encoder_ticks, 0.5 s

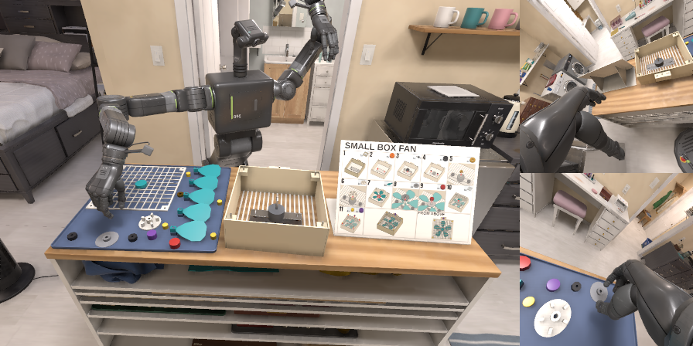R joints 111 77 -102 85 65 -71 52, 507 -570 98, 0 0 -100, 76 -65 0, 18, tips 15 24 125, 15 69 125, 6 44 74, -10 40 66, -22 39 59. L joints 17 135 46 104 133 -92 42, 259 236 443, 0 0 -100, -100 0 0, 96, tips 15 12 123, 21 -106 124, 4 -106 125, -13 -107 122, -28 -104 102. Torso joints 272. Base. Camera 1235 -446 640, -76 35 -55, 40 92 3
3307,2919,889,3017,2789,1236,2640,18,15,24,125,15,69,125,6,44,74,-10,40,66,-22,39,59,2243,3586,2572,3234,3560,1007,2524,96,15,12,123,21,-106,124,4,-106,125,-13,-107,122,-28,-104,102,272,0,0,2048

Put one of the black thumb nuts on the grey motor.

3248,2958,917,2812,2847,1346,2450,18,15,24,124,15,69,126,6,44,74,-10,40,65,-21,39,59,2244,3585,2571,3234,3560,1006,2524,96,15,12,123,21,-106,124,4,-106,125,-13,-107,122,-28,-104,102,272,0,0,2048
